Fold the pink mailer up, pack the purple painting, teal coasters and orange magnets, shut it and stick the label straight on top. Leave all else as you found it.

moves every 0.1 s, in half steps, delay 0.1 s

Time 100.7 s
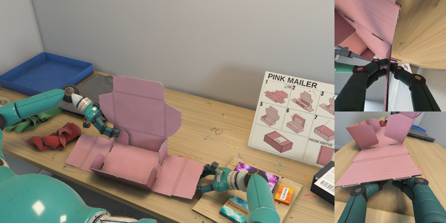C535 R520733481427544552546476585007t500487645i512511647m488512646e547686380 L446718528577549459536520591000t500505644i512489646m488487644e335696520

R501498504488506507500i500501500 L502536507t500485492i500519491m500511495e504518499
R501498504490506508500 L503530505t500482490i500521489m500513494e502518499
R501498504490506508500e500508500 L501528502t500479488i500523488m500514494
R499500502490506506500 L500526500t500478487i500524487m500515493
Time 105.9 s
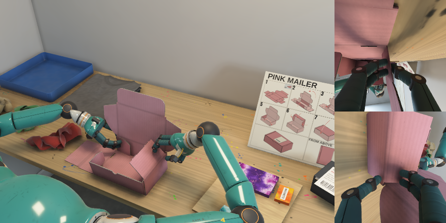C535 R490715496437566540434427516038t500472646i512527647m488528647e546697403 L446728527584547473537487592000t500506645i512488646m488490643e327701516

L492528498520498493500
hold
R499506504
hold
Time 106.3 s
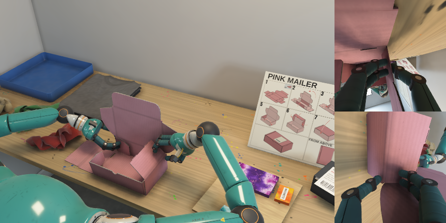C535 R490715496437566540434427516038t500472646i512526646m488528647e546696403 L446728526587544478535476590000t500506645i512487646m488490643e325701515

Ri500500501
R496506501497502497500i500501501
R487508495491510485500
R480510489488516476500i500501500
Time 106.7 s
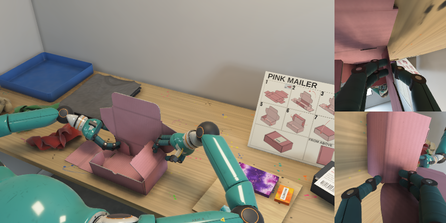C535 R490716496437567540434427517037t500472646i512526647m488528647e546696403 L446728526587544478535476590000t500506645i512487646m488490643e325701515

R478510490485516471500
R481512493483514469500i500501500
R485512500481512468500
R490512506481510468500
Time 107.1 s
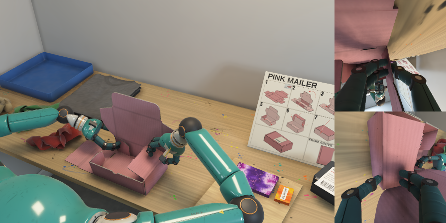C535 R486718493459583538422447533038t500472646i512527647m488528647e545689410 L446728526587544478535476590000t500506645i512487646m488490643e325701515

R494514509481506468500
R496518509481506468500
R495520511481506468500
R496524509481506468500
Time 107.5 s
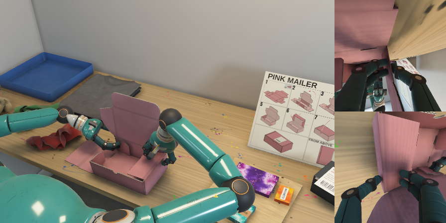C535 R484720494479593529415468542038t500472646i512527646m488528647e542686420 L446728526587544478535476590000t500506645i512488646m488490643e325701515

R496524509481506468500
R496522507483506471500
R498518508484504473500
R498518506486504476500e470482542
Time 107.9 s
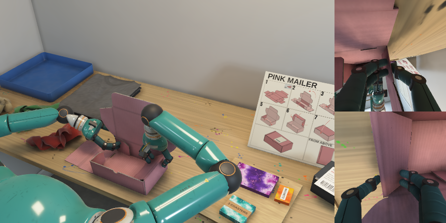C535 R484725494504599515413496549039t500472646i512528647m488528647e533683435 L446728526587544478535476590000t500506645i512488646m488490643e325701515

R498516506487504478500i500499500e469472537
R498516506487504478500e471468534
R498516506487504478500i500498500e469468533
R498516506489504480500e470470529
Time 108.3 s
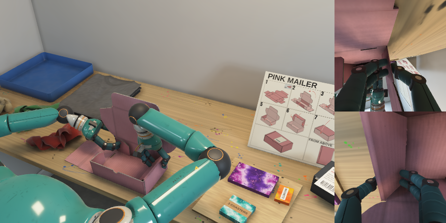C535 R484727495520598507415514550039t500472646i512528647m488528647e528678441 L446728526587544478535476590000t500506645i512488646m488490643e325701515

hold
hold
hold
hold
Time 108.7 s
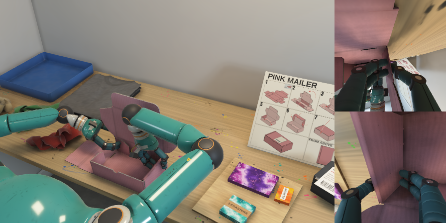C535 R484729495528596502417523551039t500471646i512527647m488528647e524674445 L446728526587544478535476590000t500506645i512488646m488490643e325701515

R501504502m500495500
R504506501501498502500e506490493
R504508501501498504500i500499500m500495500e505486487
R504506501501500504500t500506498i500496499m500497499e507488489
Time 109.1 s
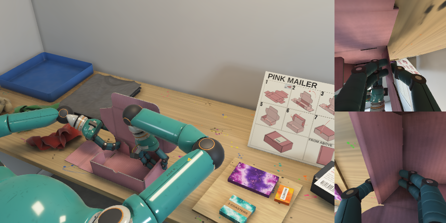C535 R484729495527596503417522551037t500471646i512527647m488524647e525673443 L446728526587544478535476590000t500506645i512488646m488490643e325701515

R502506501501500504500t500507498i500496499m500496499e506494491
R504506501501498504500i500496499
R504506501503498505500t500505499i500496499m500495499
R502506501t500506499i500495499m500494498
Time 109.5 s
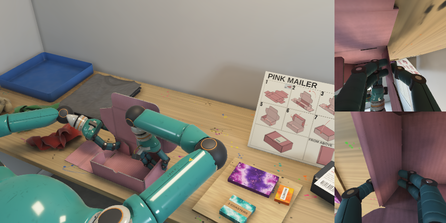C535 R485730494524597504416519550032t500475645i512525646m488523647e526672442 L446728526587544478535476590000t500506645i512488646m488490643e325701515

R502506501501500502500t500506499i500494499m500493498
R504506501501500504500t500507499i500494499m500493498
R504506501503500505500t500508499i500494499m500493499
R504506501503498505500t500508498i500494499m500493499
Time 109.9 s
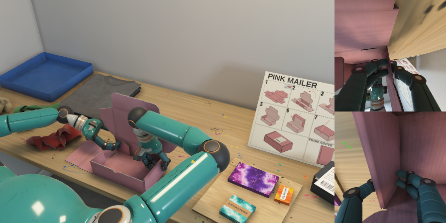C535 R485731494521598506415515551025t500478644i512521646m488520646e528673440 L446728526587544478535476590000t500506645i512488646m488490643e325701515

R501504502502498509500t500509497i500493498m500492498
R501502502503498513500t500510497i500493498m500491497
R504502501506498518500t500510497i500493498
R506502500507498522500t500511496i500493498m500491497e529518462
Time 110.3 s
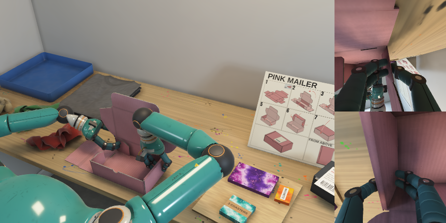C535 R485731494512599509413506549019t500481644i512518645m488517646e532674435 L446728526587544478535476590000t500506645i512488646m488490643e325701515

R508502500507498527500t500511497i500492498m500490497 L497528505501500502500
R508502500508498531500t500511496i500491497m500489496
R509502498510496532500t500511497i500489497m500487496
R509502498510496532500t500511496i500488496m500485495
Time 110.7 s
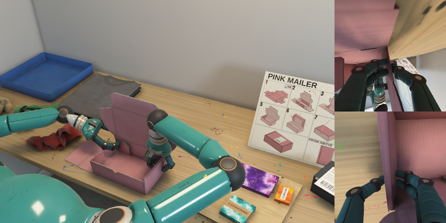C535 R486730493493599515413486548017t500484643i512518646m488518646e537677428 L446728526587544478535476590000t500506645i512488646m488490643e325702514

R509502498509498529500t500511496i500486495m500484494
R508502500508498525500t500511496i500485494m500482493
R506502502504498516500 L497528503
R504500501t500511496i500485494m500482492
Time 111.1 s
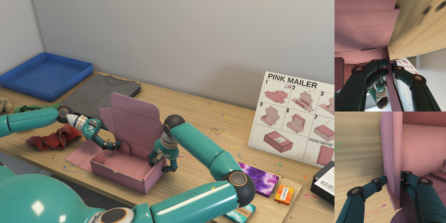C535 R487730493474594521417467545012t500487642i512516646m488516646e542681418 L446728526587544478536475590000t500506645i512488646m488490643e325702514

Rt500512496i500485494m500482492
Rt500513495i500485494
Rt500513495i500489496m500486494
Rt500515494i500488496m500485494
hold
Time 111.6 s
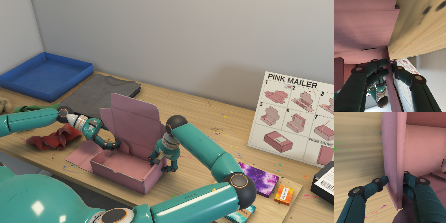C535 R487730493473594521417466544005t500489642i512511644m488511645e543681417 L446728526587544478535475590000t500506645i512488646m488490643e325702514

Rt500517492i500486494m500483492
Rt500518491i500484493m500481491
hold
Rt500520490i500483492m500480490
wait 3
R499502504
R498504506
hold
hold
R501506504t500516493i500486494m500484493
R503508503t500510496i500491496m500489495
R503510503t500507498i500493497m500491496
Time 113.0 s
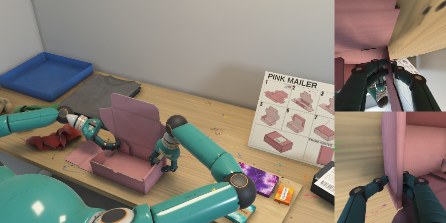C535 R487730493473594521417466544004t500489643i512510645m488510645e543682417 L446728526587544478535475590000t500506645i512488646m488490643e325702514

R501512502t500504499i500495498m500493497
R501514504t500502500i500496498m500494498
R501516504t500501500m500494498
R501518502t500500501i500497499
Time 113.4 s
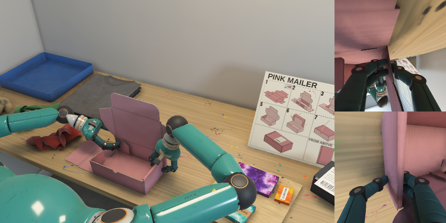C535 R487731493472594521417466544005t500489643i512511645m488511646e543682417 L446728526587544478535475590000t500506645i512488646m488490643e325702514

R501518502
R501516502i500498500
R501514502m500495498
hold
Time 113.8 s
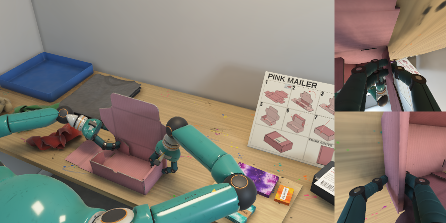C535 R487732493472594521417466544007t500487644i512511645m488511646e543682417 L446728526587544478535475590000t500506645i512488646m488490643e325702514

Rt500501500m500496498
hold
Ri500499499m500496499
Lt500479488i500518493m500508497
L497526503496502507500t500493497i500506498m500503499
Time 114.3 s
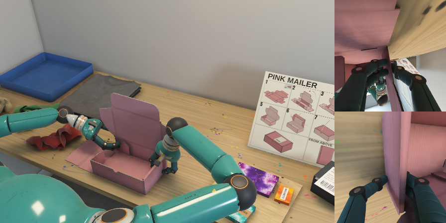C535 R487732493472594521417466544007t500487645i512511645m488511645e543683417 L446728526587544478535475590000t500506645i512488646m488490643e325702514

Ri500498500 L497522505491506512500t500501500i500499500m500499500
L495518505488506513500t500502500i500498500m500498500
L498502501489506512500t500503499i500496500m500496500
L498494499489508510500t500504499i500495500m500496500
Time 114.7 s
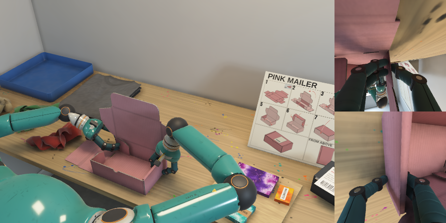C535 R487733493472594521417466544007t500487645i512511646m488511646e543683417 L445730527583549472540484590005t500509646i512487646m488488643e328702516

L498492499489508510500t500517499i500488500m500484502
L498492499487506511500t500527499i500482500m500472502
L498492499487506511500t500522500i500486500m500470502
L498494501489508510500t500510500m500480501
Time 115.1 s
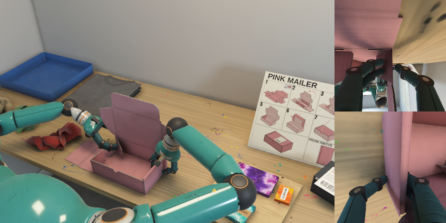C535 R487733493472594521417466544007t500487645i512511646m488511646e543683417 L444729526577552463546496589040t500528645i512473646m488469645e331701518

L493496502492506506500t500501501m500496501
L488496505495506503500m500504501
L481496508
L479498511502504501500
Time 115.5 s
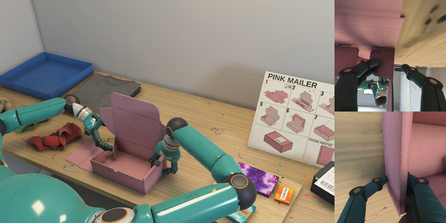C535 R487733493472594521417466544007t500487645i512511646m488511646e543683417 L442728527573553457549502587053t500533645i512468646m488458646e333701518

L478500515504504499500m500503500
L478500519507506496500m500504500
L480496522507506496500m500506500e495512497
L478484519m500506500e496504499
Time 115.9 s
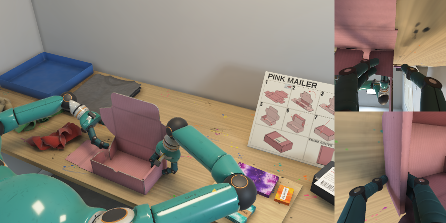C535 R487733493472594521417466544007t500487645i512511646m488511646e543683417 L437727530573553456553498585050t500533646i512468646m488463647e331701518

L479468515500502500500
L480458513
L482460512e498496499
L482460512
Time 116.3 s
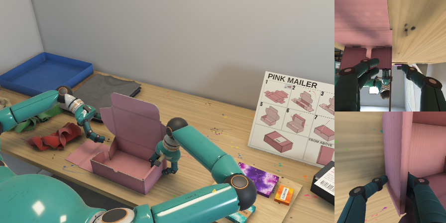C535 R487733493472594521417466544007t500487645i512511646m488511646e543683417 L433720534572553456554497584048t500533646i512468646m488468647e330700517

L483464510
L488476505
L495492503
hold
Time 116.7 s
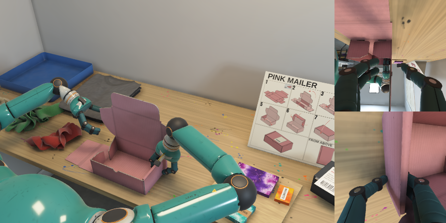C535 R487733493472594521417466544007t500487645i512511646m488511646e543683417 L430714535572553456554497584048t500533646i512468646m488468647e329698517

hold
R510504494t500505499i500496498m500494498 L486500498470478513500t500495500i500504501m500505500
R519504491t500514494i500489495m500487495 L470500496441454526500t500488500i500511501m500512500
R522504487t500523488i500482491m500480490 L462498494430444531500t500488500i500511500m500512500e443468473
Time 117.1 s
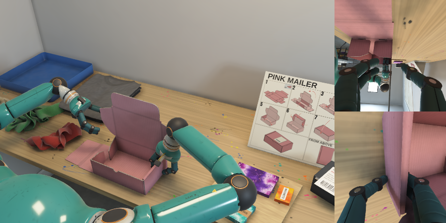C535 R488733493472594521417466544007t500487645i512511646m488511646e543683416 L429714535573552456549506587047t500532646i512469646m488469647e328697517

R522504487t500524487i500480490m500478489 L462498494429444533500t500487500i500513500m500513500e446458471
R522502487i500479490m500477489 L462498494427444533500i500509500e447456467
R520502489 L462498494427444533500t500492497i500507498m500506498e453452467
R512502493 L462496494427444533500t500497500i500503500m500503500
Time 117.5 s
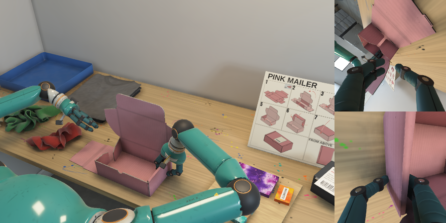C535 R493733491472594521417466544004t500489644i512511645m488510646e544682412 L421713534579548462503558581018t500518646i512482647m488483647e316690510

L464498495428446531500t500495499i500504499m500504499
L464500495428446531500t500486494i500511496m500511496
L464496495427444533500t500499500i500501500m500501500
L465496493427444533500t500492497i500507498m500507498
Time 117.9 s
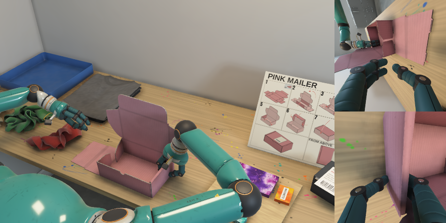C535 R494733490472594521417466544004t500489644i512510645m488510646e545682410 L413713533582548470461586533005t500510644i512488646m488488645e308679503

L464496495427444533500t500507504i500497503m500497503
R502504501503500505500 L464496495429446533500t500498500i500502500m500502500
R504506499504500509500 L464496495429446533500t500506503i500497502m500496502
R505506497505500512500 L464500495427446533500
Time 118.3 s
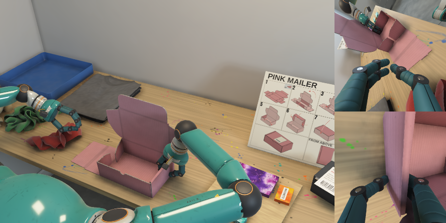C535 R494733490471593522418464544004t500489644i512510645m488510646e545682410 L405712532581554477441574467002t500509644i512490646m488490646e303669496

R505508497507500514500 L468506496430446529500
R505508497509500515500 L480524497440454524500
R505508497509500515500 L493544496448462517500t500501500
R505508497505500512500 L505566497456468511500
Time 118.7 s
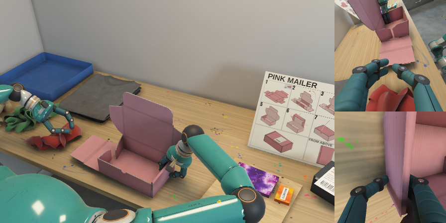C535 R495733489462588527422453541004t500489644i512511645m488510646e546684403 L398715531577560479455527415007t500512646i512489647m488488647e302664492

R502508499504500509500 L509574498465476505500
L507550498481486501500
L504518501
hold
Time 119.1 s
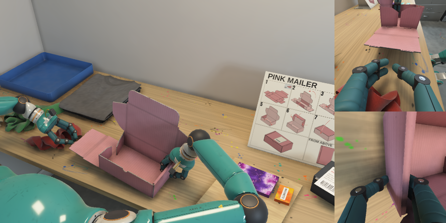C535 R495733489457585530425448540004t500489644i512511645m488510646e547684401 L399727530578558478468507405007t500513645i512489647m488488647e302669494

hold
hold
hold
L514506495493496496500
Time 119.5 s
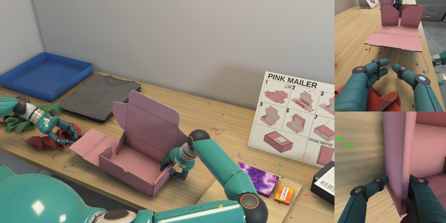C535 R495733489457585530425448540004t500489644i512511645m488510646e547684401 L399727530578558478469507405007t500513645i512489647m488488647e302669495

L525512490487494493500
L531514485486494490500
L531510485490494491500
L531506485494496492500e498526506
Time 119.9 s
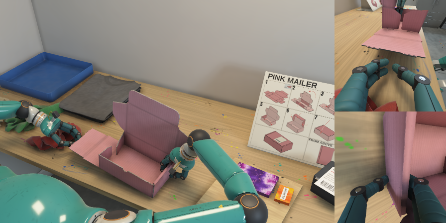C535 R495733489457585530425448540004t500489644i512511645m488510646e547684401 L404729528582553477472502404007t500513645i512489647m488488647e303672496

L531504483496500491500e502528509
R498506501496500493500 L529504483496500491500e504526509
R497506503491500485500 L531500485498500493500
R495506503489500485500 L519500491
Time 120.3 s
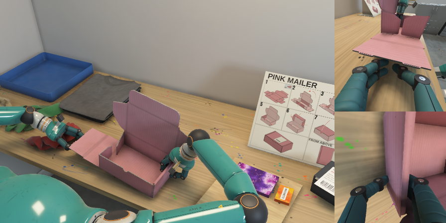C535 R495733489459586529424450541004t500489644i512511645m488510646e547684402 L410729525585547476473500404007t500513645i512489647m488488647e303677498

R495504503489500485500 L505502497
R495504503491500485500 L494512498i500499500
R495502505491500485500 L488520497
R493502504487502480500e486484546 L490514497
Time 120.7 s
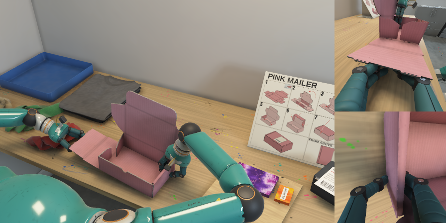C535 R495733489469592523418462543003t500489644i512510645m488509646e545683408 L412731523586546476473500404008t500513645i512488647m488488647e303679499

R492502506483502471500
R492502506480502466500 L499502502
R492502506480502466500
R495502505487502478500t500525486i500483492m500480490
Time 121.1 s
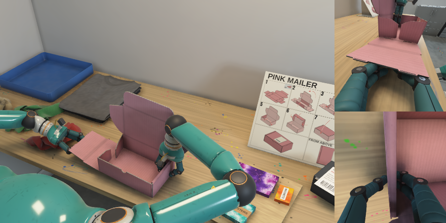C535 R494733490488598512414483547003t500488645i512508644m488508645e542680419 L411732523586546476473500404008t500513645i512488647m488488647e303679498

Li500501500
hold
hold
hold
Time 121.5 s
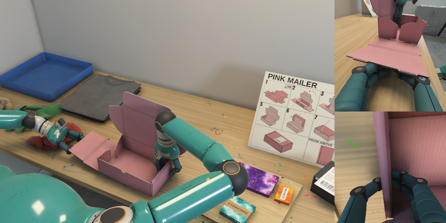C535 R493733490497600507413494549003t500487645i512507644m488507644e539679425 L411732523586546476473500404008t500513645i512488647m488488647e303679498

Rt500520490i500489495m500486494 Lt500504500i500496499m500496500
Rt500507497i500496498m500495498 Li500495499
Rt500499500i500501500m500501500 Li500495499
Rt500498500i500502500m500502500 Li500497500
Rt500497499i500503500m500503500 Li500499501
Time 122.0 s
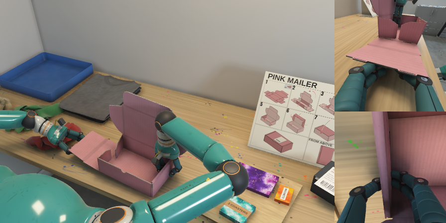C535 R493733490497600507413494549007t500485646i512509644m488509645e539679425 L411732523586546476473500404015t500517645i512484646m488484647e303679498

Rt500497499i500504500m500504500 Li500500501
R500500500t500488500i500515502m500516501
Rt500481500i500523502m500523501
Rt500475500i500529502m500529501
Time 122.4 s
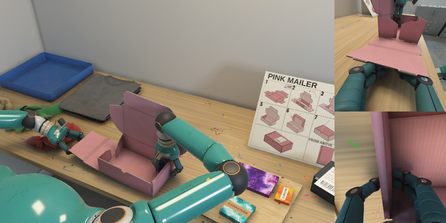C535 R493733490498600507413494549022t500478645i512517645m488517645e539679425 L411732523586546476473500404016t500517645i512483647m488484647e303679498

Rt500473500i500530501m500530501
Rt500473500i500530500m500530500
Rt500479500i500525500m500525500
Rt500486500
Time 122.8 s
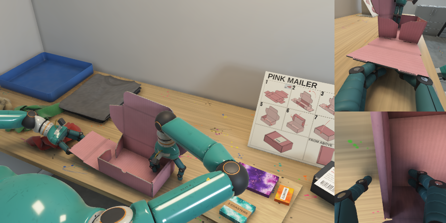C535 R493733490498600507413494549089t500446646i512552647m488552647e539679425 L411732523586546476473500404016t500517645i512484647m488484647e303679498

Rt500492500m500508500
hold
hold
Ri500501500
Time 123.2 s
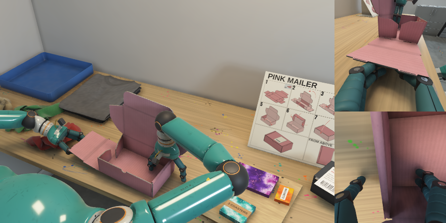C535 R493733490498600507413494549111t500435646i512563647m488564647e539679425 L411732523586546476473500404016t500517645i512484647m488484647e303679498

hold
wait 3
R495500497
R490500491498500499500
R488500491
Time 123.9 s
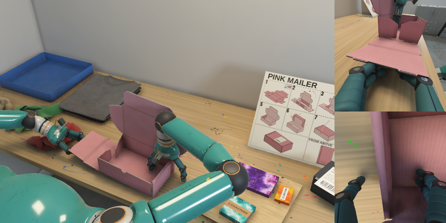C535 R493733490498600507413494549112t500435646i512564647m488564647e539679425 L411732523586546476473500404016t500517645i512484647m488484647e303679498

R488500491496500499500
R486500490
R486500492498500499500
R487500493498500499500
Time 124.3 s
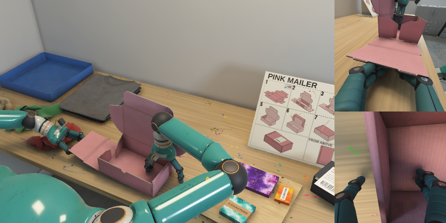C535 R490733488498600505413496549112t500435646i512564647m488564647e538679426 L411732523586546476473500404016t500517645i512484647m488484647e303679498

R488500491498500499500
R488500491498500499500
R488500491496500499500
R488500491
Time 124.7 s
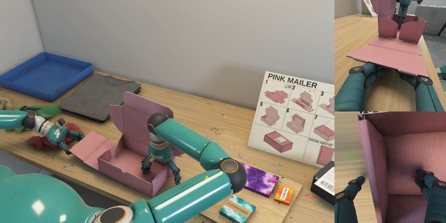C535 R487733486499600504413497549112t500435646i512564647m488564647e538679427 L411732523586546476473500404016t500517645i512484647m488484647e303679498

R488500491
R487500493498500499500
R487500493496500499500
R486500490
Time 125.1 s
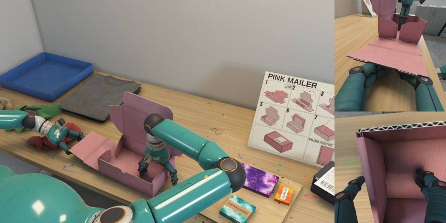C535 R485733484499600502413498549112t500435646i512564647m488564647e537678428 L411732523586546476473500404016t500517645i512484647m488484647e303679498

R488502491
R493510494498500499500i500500499
R498520499
R500526500
